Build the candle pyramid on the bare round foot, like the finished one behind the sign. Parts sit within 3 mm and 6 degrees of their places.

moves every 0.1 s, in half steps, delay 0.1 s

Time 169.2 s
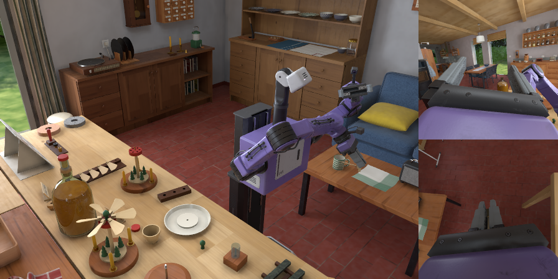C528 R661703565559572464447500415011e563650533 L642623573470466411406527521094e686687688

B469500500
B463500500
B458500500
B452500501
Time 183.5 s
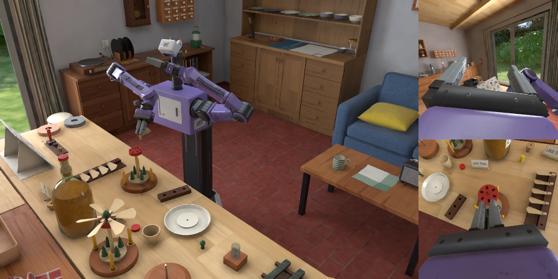C528 R407714658477572435406500534011e363659754 L424623691407466513504527596094e544687667

R481528443
R488528462
R494520481
hold
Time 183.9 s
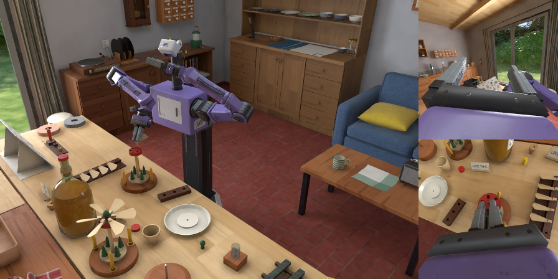C528 R404719650477572435406500534011e364662749 L424623691407466513504527596094e544687667

hold
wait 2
R500502500
R500504500
R499508502
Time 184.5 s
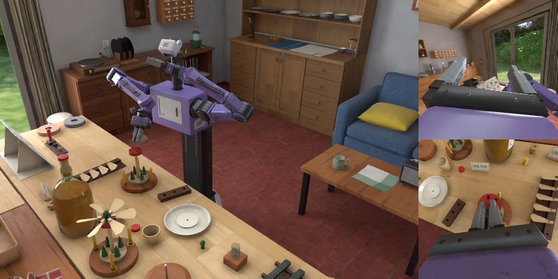C528 R404720650477572435406500534011e364663749 L424623691407466513504527596094e544687667

R499512502
R499514502
R500514500
R500510500
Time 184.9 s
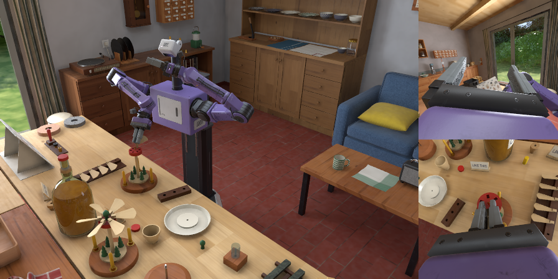C528 R404721650477572435406500534011e364663748 L424623691407466513504527596094e544687667

hold
hold
hold
R500506500500502500500
R500510500500506500500
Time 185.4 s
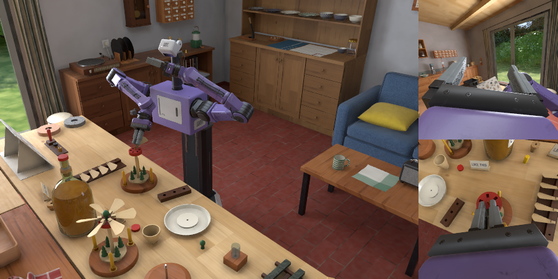C528 R404722650477572435406500534011e364664748 L424623691407466513504527596094e544687667

R503510499500516500500
R503504499500524500500
R505500497500530500500
R504500499500532500500
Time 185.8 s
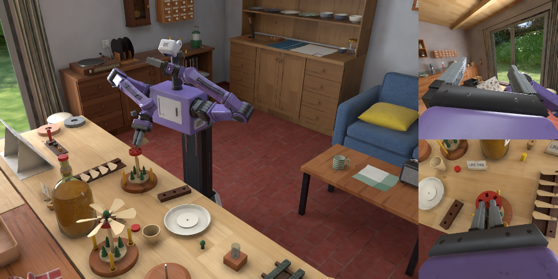C528 R404724650471572438410500543011e368663745 L424623691407466513504527596094e544687667

R503502499499526502500
R503502499499520502500
hold
R500500500500506500510
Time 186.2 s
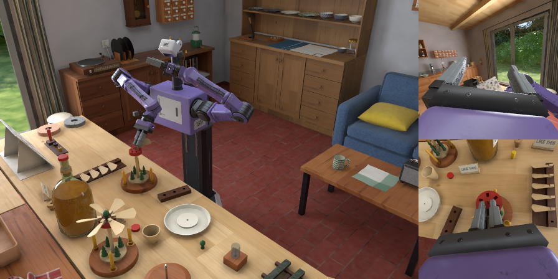C528 R405724649461572443417500556011e374662743 L424623691407466513504527596094e544687667

R500500500501502498505
hold
hold
hold
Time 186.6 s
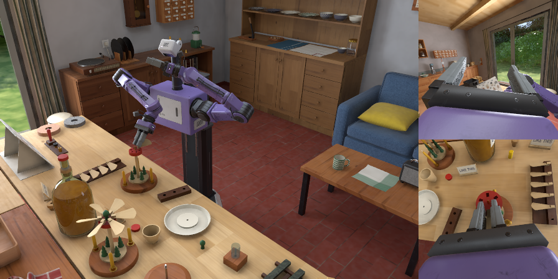C528 R405724649461572443418500557016e374663742 L424623691407466513504527596094e544687667

hold
R499484502 L497506490501496496500
R495468503500498500500 L491514478505492491500
R475450504502490501500 L482528458510484484500
R451446509502478501500 L478540442511478479500
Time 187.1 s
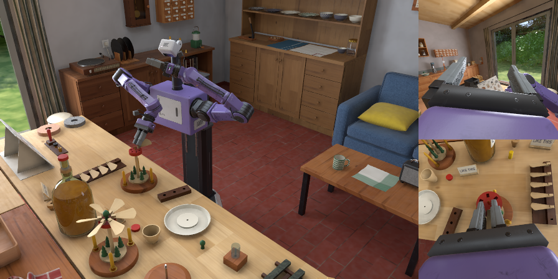C528 R405721649461573443418500557016e373661744 L423624689406469510502525597094e544686667

R423456514502468501500e417492563 L474552426513470475500
R407472519504460501500 L471560416516468472500
R398490520504456501500 L473566413518466472500
R396504522504454499500 L476572408518464472500
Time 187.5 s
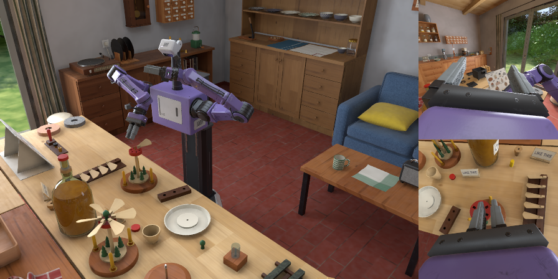C528 R392714652472573438408499540016e358661756 L419633676402483492489518598094e544686667

R394514521504454499500 L481576405520462473500
R394520521504454499513 L485580402520462473500
R396524522504454501500 L489584401521462475500
R395528524504454501500 L492590398520462477500
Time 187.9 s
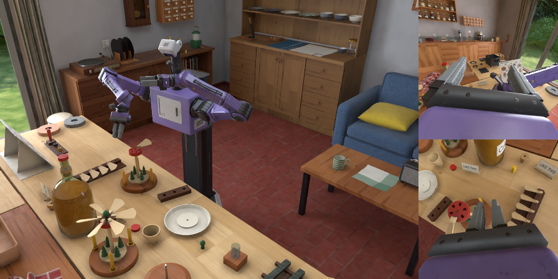C528 R374716656490575435401498514029e342671768 L416646660404500471471510595094e542684666

R395534524504454501500 L499596396520460479500
R395538524504454499500 L504600394519460481500
R395542524506454500500 L511604394518460483500
R394544525506454502500 L516606396517462487500
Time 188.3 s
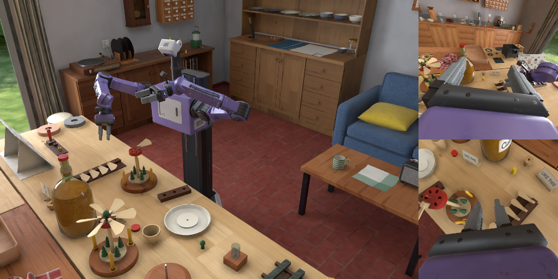C528 R357722660507577436401498487029e334681777 L415662642414515451451504587094e540684664

R394550525504454501500 L521608400516462491500
R396554526504454501500 L526610403513462492500
R394560527504454501500 L530610407511464493500
R396564528504454501500 L533610408508464494500
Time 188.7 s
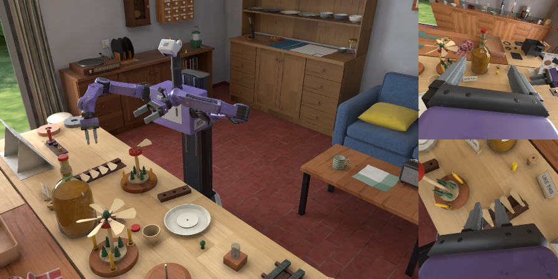C528 R341729664521578442407499464029e331688780 L418678627426524437435501576094e540686663

R402564526504456501500 L537610409506464496500
R412560523504460501500 L540608412503466497500
R433546517502468501500 L544608414501466498500
R451532513502478501500 L545608416500468500500
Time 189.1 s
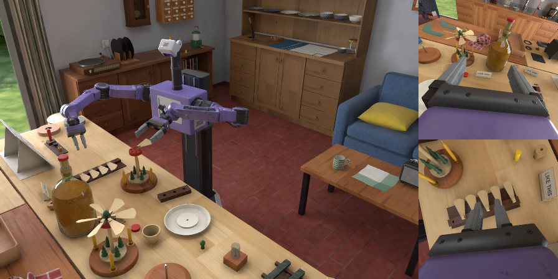C528 R324740668535580451419500442029e331696775 L424697612441529424421500561094e539690662

R474518508 L545604422499468502500
L542594432497472501500
R497502501499498502500 L534572448497478501500
R500500500 L525552464497484501500
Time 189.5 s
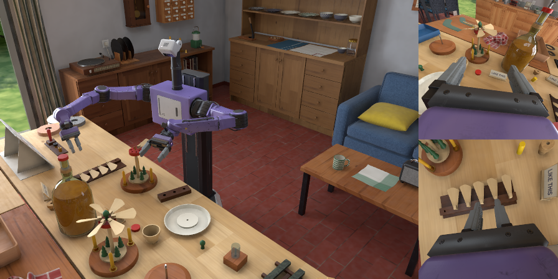C528 R318744670540580455425501434029e332698771 L432716596458528414410500544094e537694659

L515528480
hold
hold
hold
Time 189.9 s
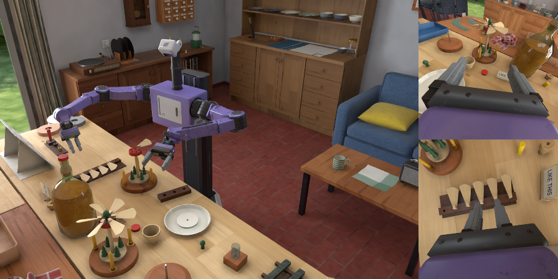C528 R318744670539580455425500434029e332698771 L435721593462527412408500539094e537694659

hold
B504500501
B517500506
B532500512
B541501515
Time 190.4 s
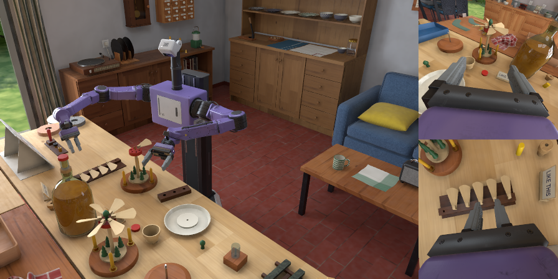C528 R316743666539580455426499433029e328698764 L434720590463527411408500538094e534694655

B539501514
B527500509
hold
hold
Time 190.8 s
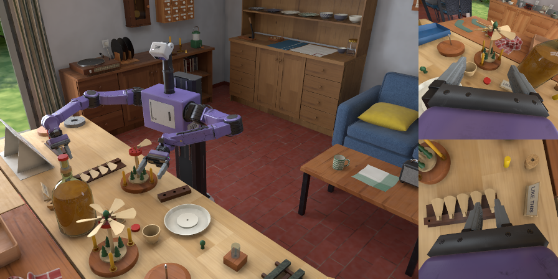C528 R310746648542580458428501431029e321698750 L431723576466528410406500535094e530694648

hold
hold
hold
hold
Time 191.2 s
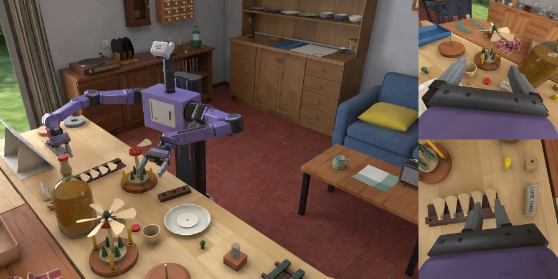C528 R311744650541580457428500431029e321698751 L432721578466527410406500535094e531694648

hold
hold
hold
hold
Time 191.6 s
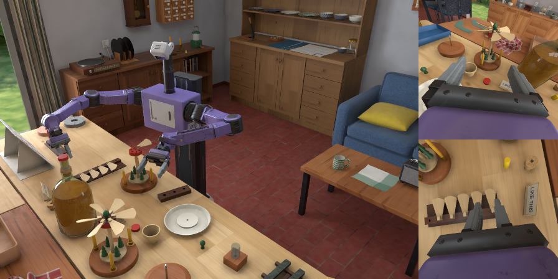C528 R311744650541580457428500431029e321698751 L432721578466527410406500535094e531694648

R497512501
R494524506
R488546511
R481562513
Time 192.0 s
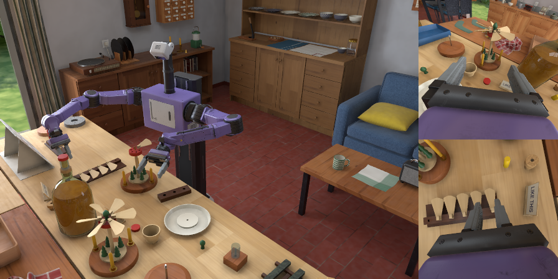C528 R311747650541580457428500431029e321699751 L432721578466527410406500535094e531694648

R478572514
R478572514
R483560513
R487544508
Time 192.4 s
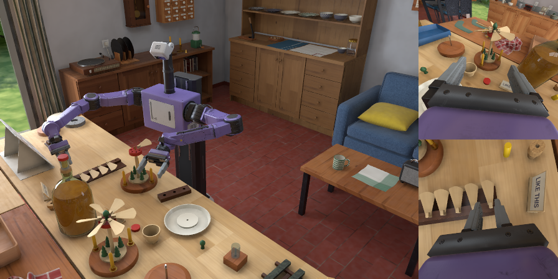C528 R307758652541580457428500431029e320705751 L431721578466528410406500535094e531694648

R494524506
hold
hold
R500500500
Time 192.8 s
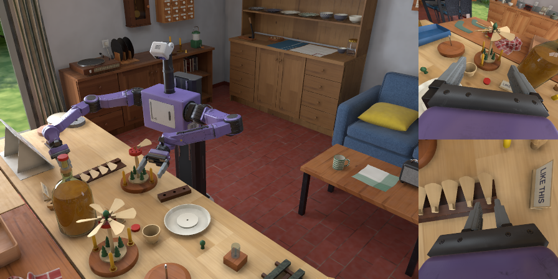C528 R306763653541580457428500431029e320706752 L432721578466528410406500535094e531694648

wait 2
R504508493
R510518489499502502500
R519530481
R522538478497500503500
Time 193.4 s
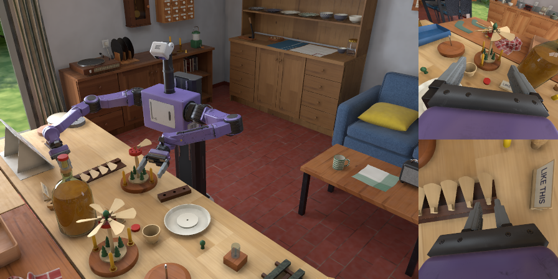C528 R307765652541580457428499431029e321707750 L432721578466528410406500535094e531694648

R522536480
R516530484
hold
R503508497
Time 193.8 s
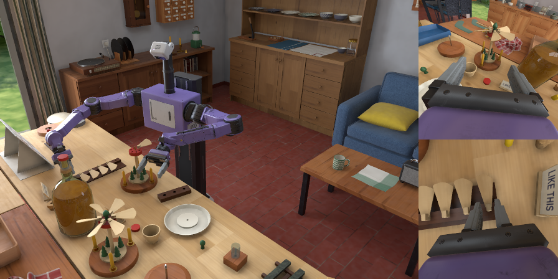C528 R310770649540580456428498431029e322710749 L431721578466528410406500535094e531694648

R501502498
hold
R500500500500502500478
hold
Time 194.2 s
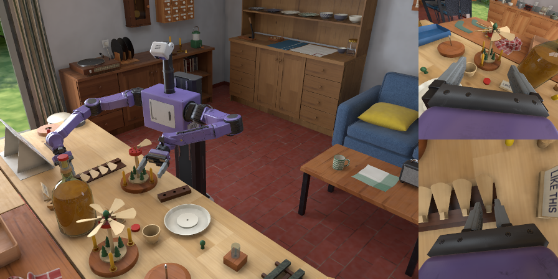C528 R311771648540580456428498431029e322710748 L431721578466528410406500535094e531694648

hold
hold
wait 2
R500482500500498500504
R502464501
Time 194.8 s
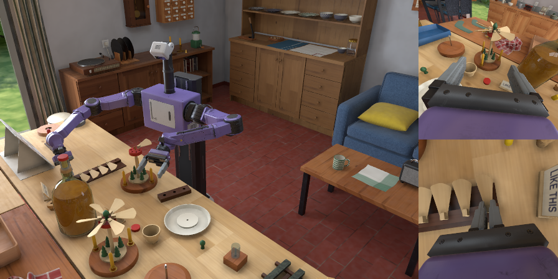C528 R311771649540580455427498431011e322710749 L431721578466528410406500535094e531694648

R506432500500500500500
R513408500
R529388501500504500500
R548382501500504500500
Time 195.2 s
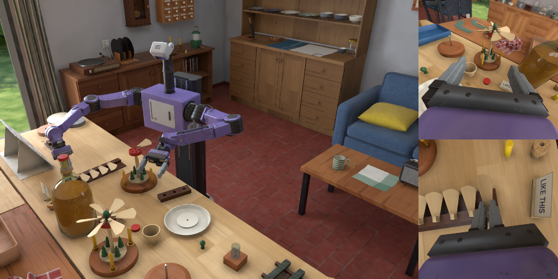C528 R312757648539580455427498432011e321703751 L431721578466527410406500535094e531694648

R571388501500506500500
R588400502501506498500
R603414501501508498500
R613424502499510497500
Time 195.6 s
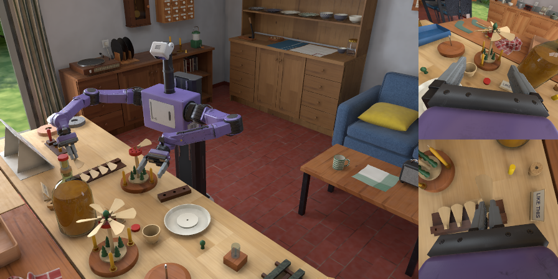C528 R326739648538580454424498435011e319695757 L432721578466527410406500535094e531694648

R620432502499510497500
R623436504499510497500
R623440504499510497500
R626444502498510499500
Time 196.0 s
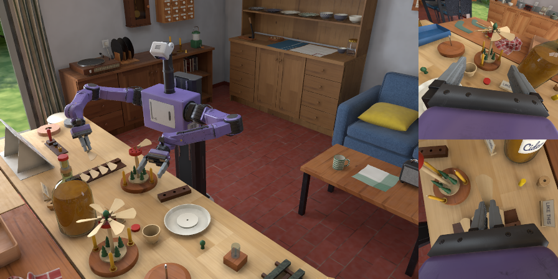C528 R346728649535580451420498440011e320689759 L431721578466527410406500535094e531694648

R626448502500510500500
R628452503500510500500
R628454503501512498500
R630456504499512497500
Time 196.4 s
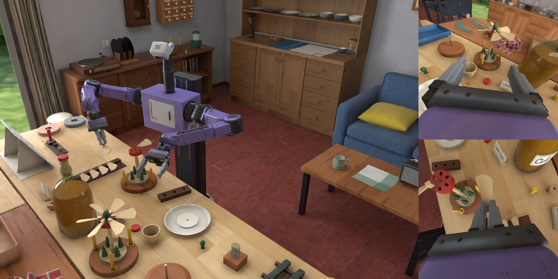C528 R368720649532580449417498445011e323681756 L432721578466527410406500535094e531694648

R630458504499512497500
R630460504499512497500
R630466502499512497500
R632472503499512497500
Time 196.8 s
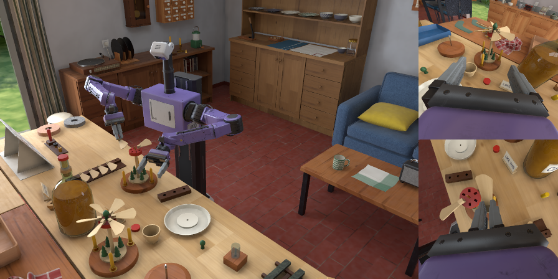C528 R390713649529579446413498451011e330673750 L431721578466527410406500535094e531694648

R626486502498510499500e560450455
R615498503498510499500
R587512504
R558516503
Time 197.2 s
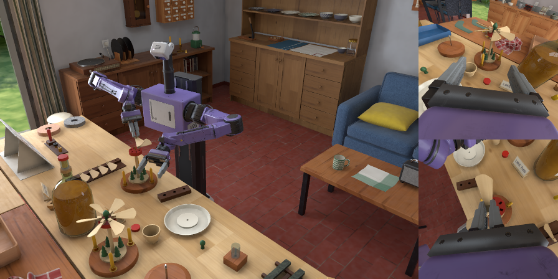C528 R410712649525579444410498457011e339666742 L432721578466527410406500535094e531695648

R529514501501502498500
hold
hold
hold
